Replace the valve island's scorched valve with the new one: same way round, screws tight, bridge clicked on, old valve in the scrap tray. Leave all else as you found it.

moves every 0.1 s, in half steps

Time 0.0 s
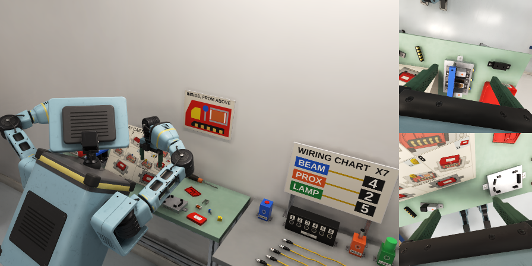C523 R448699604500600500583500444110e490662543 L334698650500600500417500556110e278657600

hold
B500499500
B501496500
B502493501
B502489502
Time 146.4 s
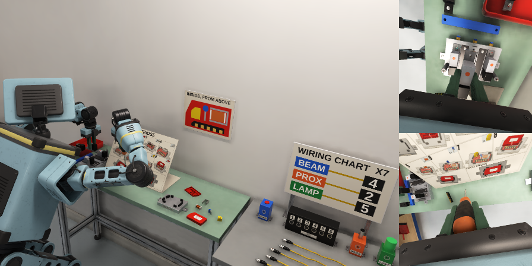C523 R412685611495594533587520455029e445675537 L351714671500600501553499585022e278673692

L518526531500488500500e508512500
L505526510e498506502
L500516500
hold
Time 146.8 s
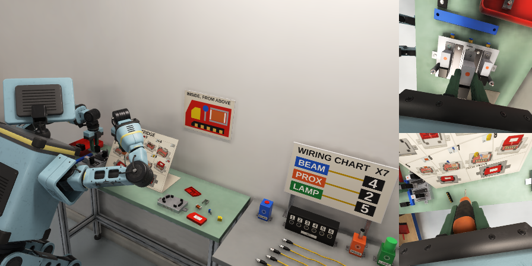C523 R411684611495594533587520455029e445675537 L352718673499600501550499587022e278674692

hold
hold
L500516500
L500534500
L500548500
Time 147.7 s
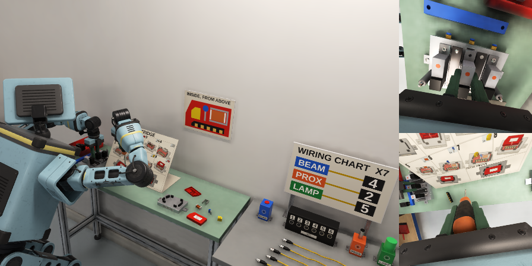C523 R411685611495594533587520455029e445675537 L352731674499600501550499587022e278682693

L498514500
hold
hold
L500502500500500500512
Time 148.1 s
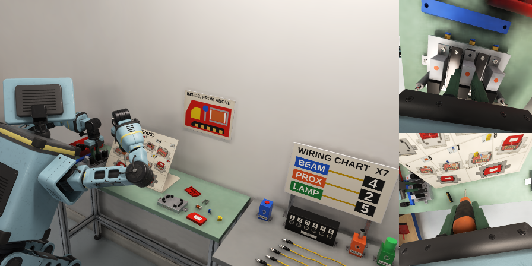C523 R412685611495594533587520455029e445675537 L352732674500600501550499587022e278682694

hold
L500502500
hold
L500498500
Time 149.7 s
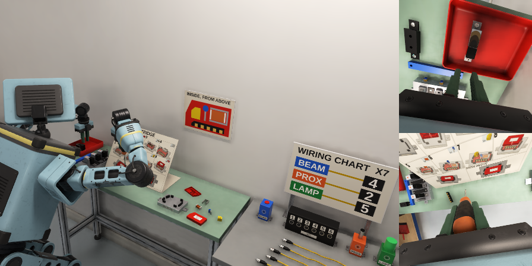C523 R411685611495594533587520455029e445675537 L327723707500600500550500587022e252679696

L487536519
L496532506
L500520500
hold
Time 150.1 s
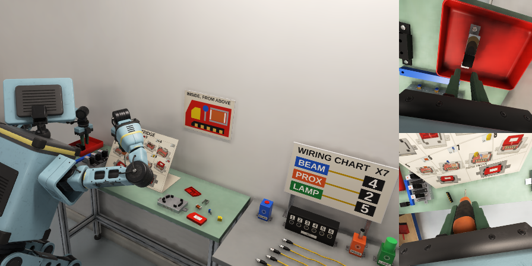C523 R411685611495594533587520455029e445675537 L326728708500600500550500587022e250683697

hold
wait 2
L500512500500502500500
L498526500
L498538500
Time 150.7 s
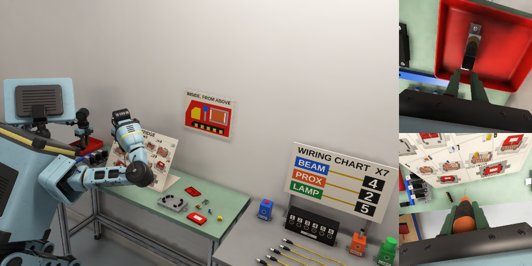C523 R411685611495594533587520455029e445675537 L326732708500600500550500586022e250684697

L500540498
L500536498
L500528500
L500516500
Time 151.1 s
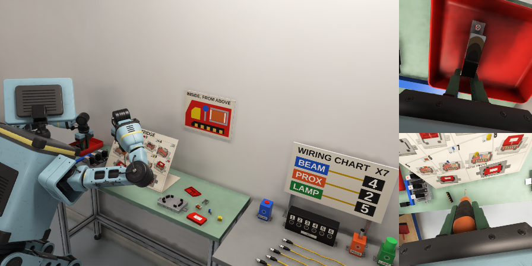C523 R411685611495594533587520455029e445675537 L326739708500600500550500586022e249688697

hold
L500500500
L500500500500500500478
hold
hold
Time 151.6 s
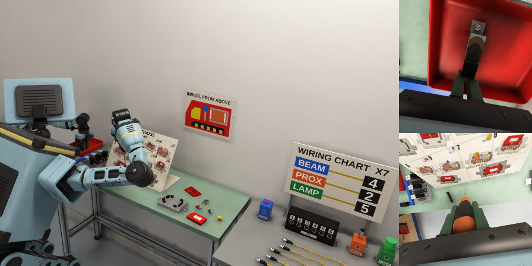C523 R411685611495594533587520455029e445675537 L326739708500600500550500586008e249688697

hold
hold
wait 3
L500486500
L500466500
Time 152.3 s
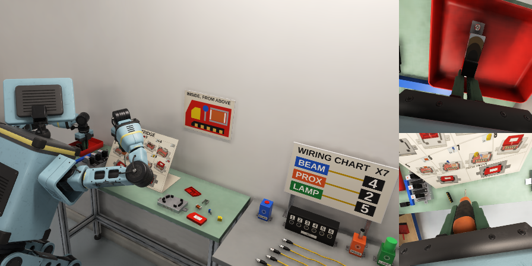C523 R411685611495594533587520455029e445675537 L326737708500600500550500586008e249688697

L500444500
L504428494e508460498
L526428471
L551438447
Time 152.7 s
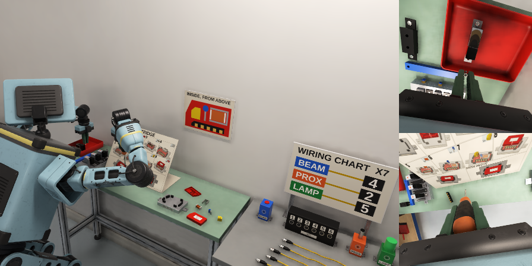C523 R411684611495594533587520455029e445675537 L329723704500600500550500586008e252681696

L571462426
L579486415
L584498409e587482487
L584498407500500500500
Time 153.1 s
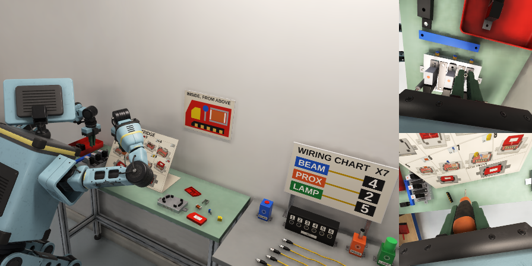C523 R411684611495594533587520455029e445675537 L347719685500600501550500586008e268677695

L584496409502500500500
L579502415
L562516432
L541532452
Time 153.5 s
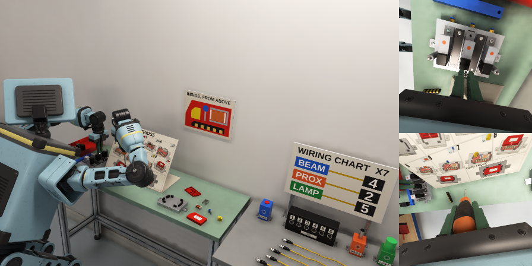C523 R412685611495594533587520455029e445675537 L362721669499600502550499586008e287676689

L519540479e518514495
L506540494
L500524500
L498510500
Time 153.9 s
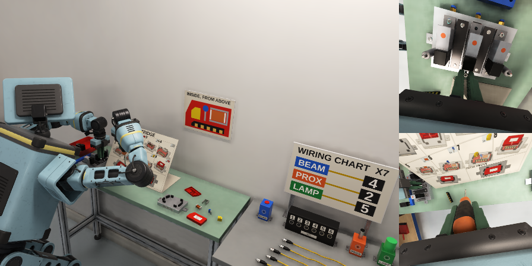C523 R411685611495594533587520455029e445674536 L363728667500600501550499586008e290679689

hold
hold
L498508502498500498500
L498516502
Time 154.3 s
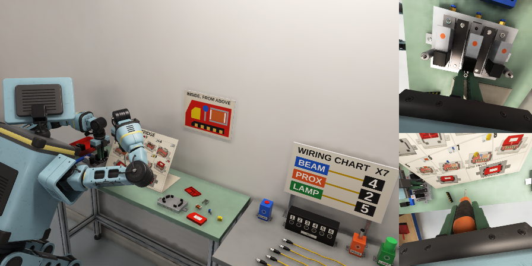C523 R411685611495594533587520455029e445674536 L363729667501600501550499586008e289679689

L498518502
L500514502
L500512500
L500508500
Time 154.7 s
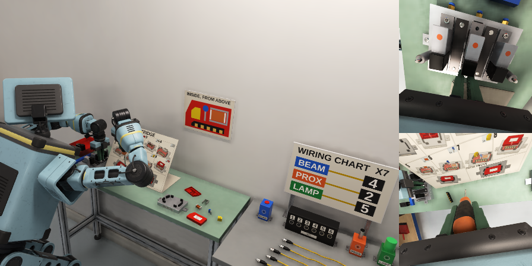C523 R411685611495594533587520455029e445674536 L363732667501600501550499586008e289682690

L500504500
L500502500
hold
hold
L500504500
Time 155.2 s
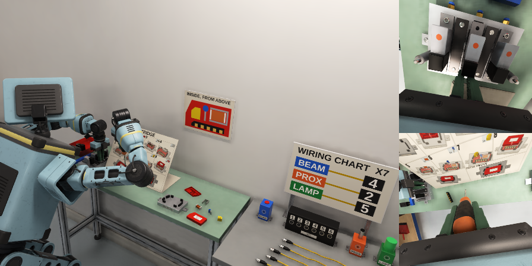C523 R411685611495594533587520455029e445674536 L363733667501600501550499586008e289682690

L500508500500500500514
L500508500
hold
hold
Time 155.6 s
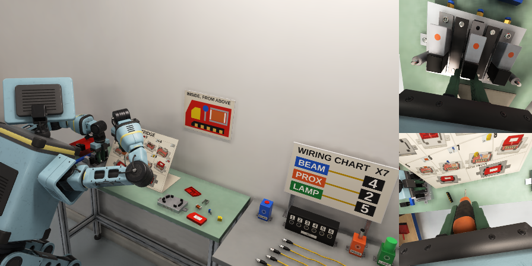C523 R411685611495594533587520455029e445674536 L363734667501600501550499586022e289683690

L500496500
L500480500
L498460504
L485440515
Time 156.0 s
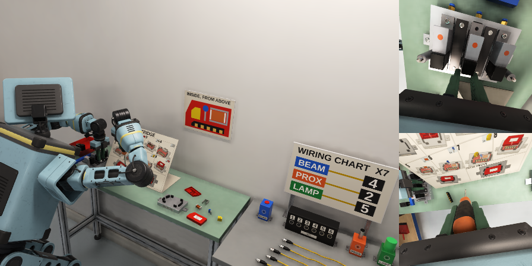C523 R411685611495594533587520455029e445674536 L363730668501600501550499586022e289681690

L466432532e459466510
L437454556e433478520
L405474585e408488527
L405496585e402504524
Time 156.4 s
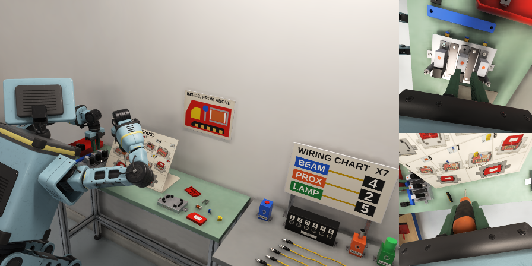C523 R411684611495594533587520455029e445675536 L351720679501600501550499587022e275676693

L411502581e405510518
L413502579e411508511
L411500583
L409502583
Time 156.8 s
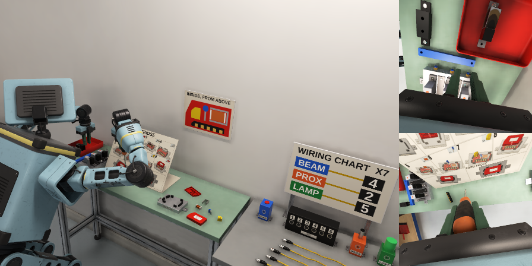C523 R412685611495594533587520455029e445675537 L331720696501600500550499586022e255679696

L409500583
L411500581500500502500e426504492
L417502577
L432514562
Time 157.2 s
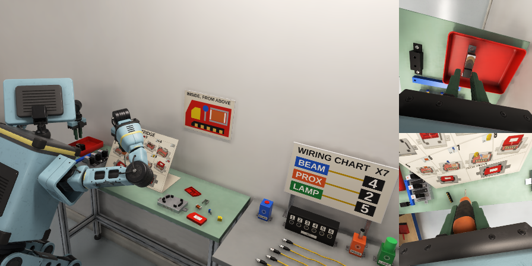C523 R411684611495594533587520455029e445675537 L312720714501600500550500586022e239681695

L451530543
L475536523
L492536506
L500524500
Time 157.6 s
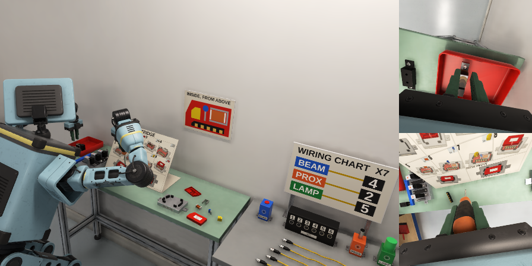C523 R411685611495594533587520455029e445675537 L306727720500600500550500586022e234685694

hold
hold
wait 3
L502498500
hold
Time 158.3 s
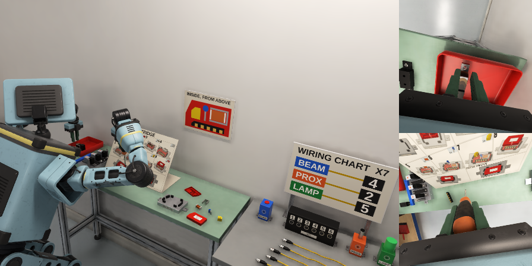C523 R411685611495594533587520455029e445675537 L306728720500600500550500586022e234685694

hold
hold
L498514498
L498528498
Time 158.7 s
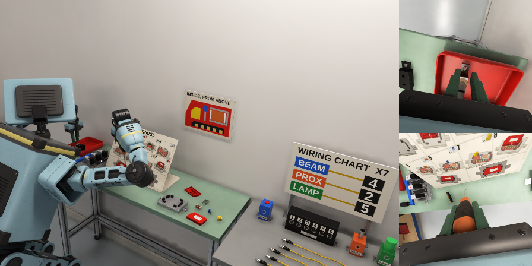C523 R411685611495594533587520455029e445675537 L306730719500600500550500586022e234685694

L498540500
L500542500e498510500
L500536500
L498528500
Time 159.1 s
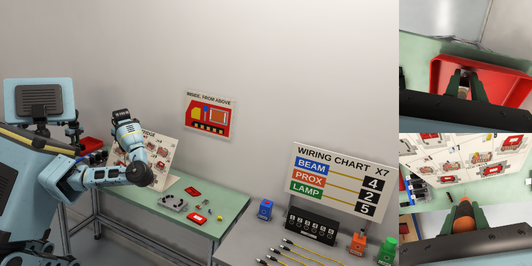C523 R411685611495594533587520455029e445674536 L306738720500600500550500586022e233688694

L498518500
hold
hold
L500500500500500500478
hold
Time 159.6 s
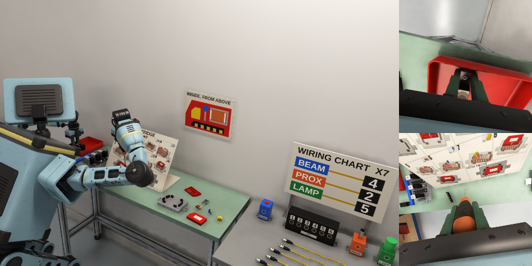C523 R411685611495594533587520455029e445674536 L306739720500600500550500586021e233689694

hold
hold
hold
hold
L500484500
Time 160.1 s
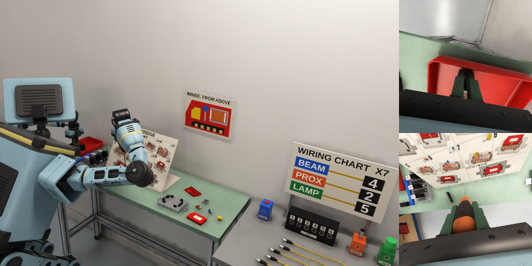C523 R411685611495594533587520455029e445674536 L306739720500600500550500586008e233689694

L500466500
L502444500
L506428496
L526426473
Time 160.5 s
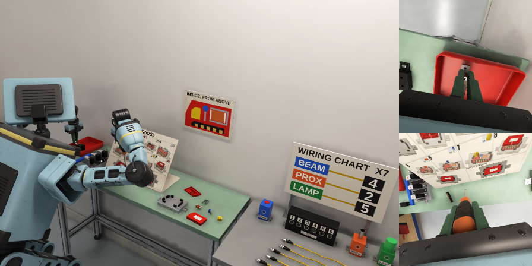C523 R411685611495594533587520455029e445674536 L306728719500600500550500586008e234685694

L549436447e540464504
L569462426e552472507
L581484413e560482508
L584498409e570486506
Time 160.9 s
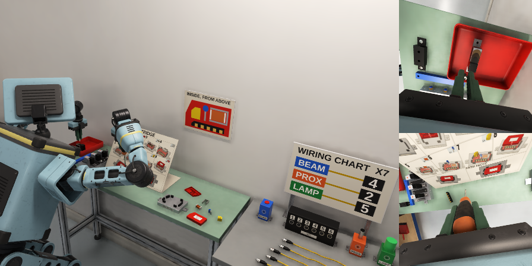C523 R411685611495594533587520455029e445675537 L322719702500600500550500586008e248678696

L584498407
L582498409
L579500413
L564518432500498498500
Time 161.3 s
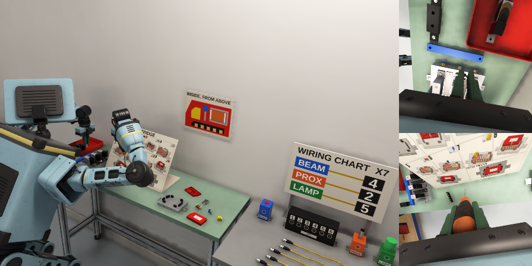C523 R411684611495594533587520455029e445675537 L339720683500600501550499586008e265678695

L543534454
L519540477498500498500e518516501
L504538494e502512502
L500524502
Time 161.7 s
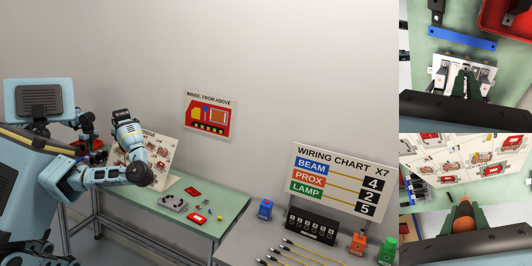C523 R411684611495594533587520455029e445674536 L343727679501600500550499587008e268680695

L498510500
L500500500
hold
L500500500
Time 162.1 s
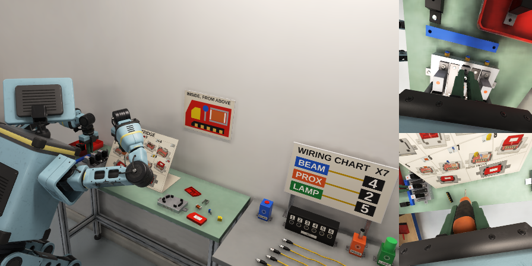C523 R411685611495594533587520455029e445675536 L343728679501600500550499587008e267680696

L500510500
L500518502502502502500
L500520502
L500516500
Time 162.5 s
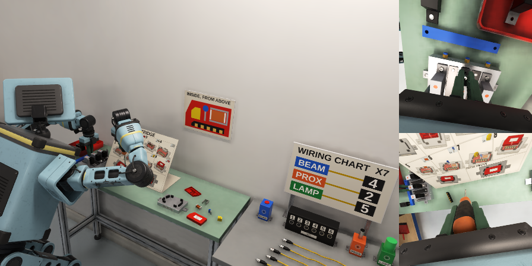C523 R411685611495594533587520455029e445675536 L343732679500600501551499586008e268682696

L500512500
L500508500
L500506500
hold
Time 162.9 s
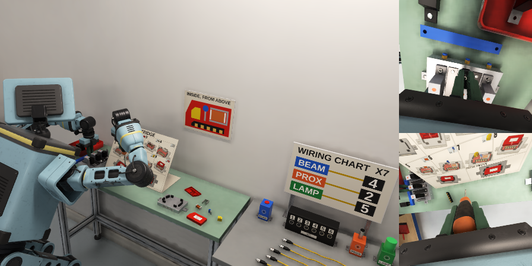C523 R411685611495594533587520455029e445675536 L343733679500600501551499586008e268683696

hold
hold
R491494512498494498500 L500504500
R478488527496488496500 L500508500500500500514
R455492551492478492500
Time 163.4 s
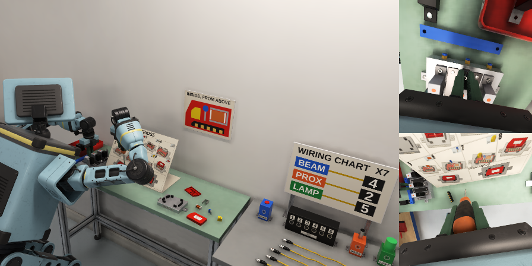C523 R409683613495595531589518458029e445673541 L343734679500600501551499586015e268683696

R438498572489466487500 L500500502
R427500586487460487500e483458625 L500480502
R423502590487458489500e468460628 L498456502
R421500589489456489500e456466630 L490426505
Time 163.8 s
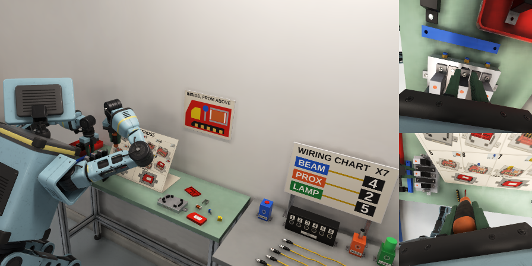C523 R395683631497598521598507484029e441664567 L343730679500600501551499586022e268681696

R421502589489456489500e446474627 L473410512
R420500591486454491500e435476622 L438428530
R420500593486454493500e423480616 L405462546500500500518
R420502591486456495500e415488607 L389484553
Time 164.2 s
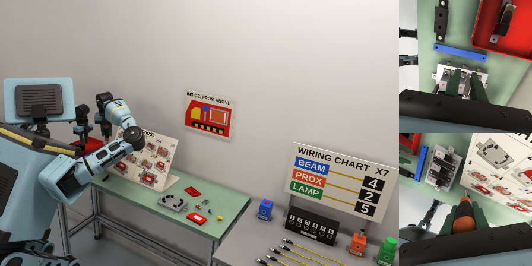C523 R378683651498600509598500517029e427659594 L331715685500600501551499586027e255675696

R423506588486458495500e410496599 L385490553
R440526571490466497500e427508576 L393492552
R459550550494474498500e455522551 L403494546
R480554527498486500500e486528525 L426496536
